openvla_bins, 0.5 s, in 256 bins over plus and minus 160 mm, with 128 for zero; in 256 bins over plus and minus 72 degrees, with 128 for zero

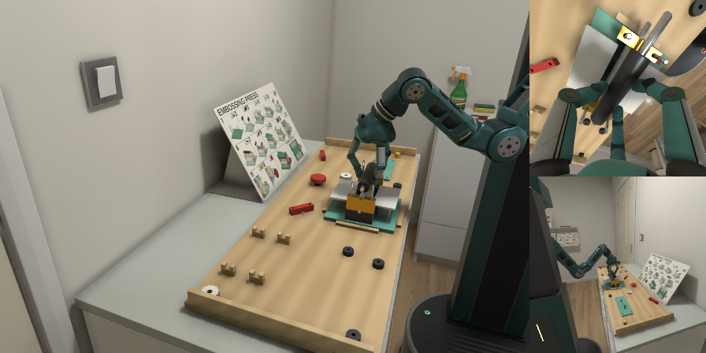R 273 -8 973, 1 91 42, 92 16 -36, 41, tips 0 -24 155, 27 16 153, -27 16 154. Base. Camera 528, -1 -91 -42

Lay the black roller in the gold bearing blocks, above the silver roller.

128 132 128 128 128 128 46 128 128 128 128 128 128 128 128 128 128 128 128
